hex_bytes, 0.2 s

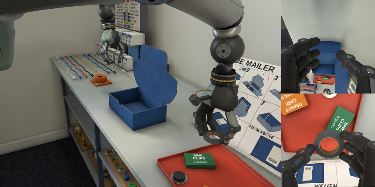R 206 344 539, 1 100 -2, -50 2 87, 53, tips 0 -34 145, 23 30 146, 0 36 147, -23 28 146. L -128 283 1102, 15 94 -30, 89 0 46, 29, tips 0 24 145, 23 -23 146, 0 -23 147, -23 -23 146. Base. Camera 1265, 0 39 92, 100 0 0

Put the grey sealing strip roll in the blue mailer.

800AE57EC800800800B3580081C7FF800800800800800800800800800801805803800800800C34800800800800800800800800800800800800800800800
